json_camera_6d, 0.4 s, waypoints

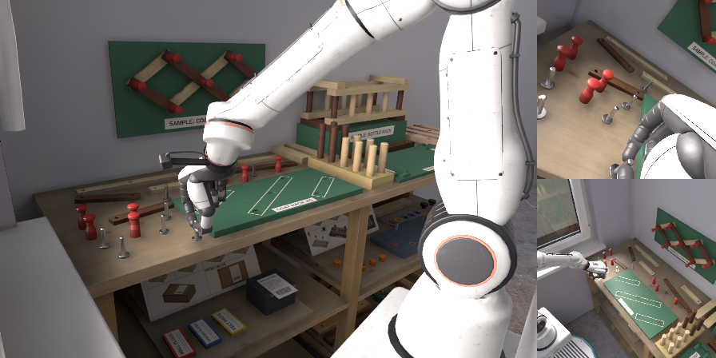R -157 111 889, -4 94 34, -47 -32 83, 0, tips 24 52 154, 26 78 157, 9 62 94, -14 57 85, -30 58 76. Base. Camera 444, 3 -94 -34
{"arm": {"position": [-0.157, 0.111, 0.889], "rotation": [-0.884, 0.128, -0.450, -0.466, -0.315, 0.827], "gripper": 0.000, "thumb": [0.024, 0.052, 0.154], "index": [0.026, 0.078, 0.157], "middle": [0.009, 0.062, 0.094], "ring": [-0.014, 0.057, 0.085], "little": [-0.030, 0.058, 0.076]}, "base": [0.000, 0.000, 0.000]}

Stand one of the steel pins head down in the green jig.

{"arm": {"position": [-0.111, 0.062, 0.916], "rotation": [-0.876, 0.133, -0.464, -0.481, -0.315, 0.818], "gripper": 0.000, "thumb": [0.024, 0.055, 0.153], "index": [0.027, 0.075, 0.155], "middle": [0.009, 0.063, 0.091], "ring": [-0.015, 0.059, 0.083], "little": [-0.030, 0.058, 0.074]}, "base": [0.000, 0.000, 0.000]}
